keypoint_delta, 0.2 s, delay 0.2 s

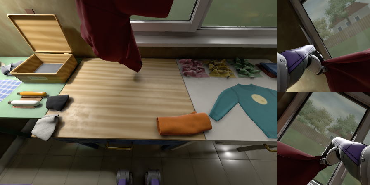R 183 -102 601, -14 73 66, -5 -68 74, 0, tips 16 39 125, 19 53 126, 4 49 126, -12 47 122. L -240 -95 560, 4 76 65, 11 64 -76, 0, tips 14 -38 125, 20 -51 126, 4 -48 126, -13 -47 121. Base. Head 0 53. Camera 1297, 0 80 61, 100 0 0

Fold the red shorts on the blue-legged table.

R500506516503494508504493507t502524490i501486494m501493496r500501500 L497505524501492511502490510t503477491i500514494m501508496r500500500
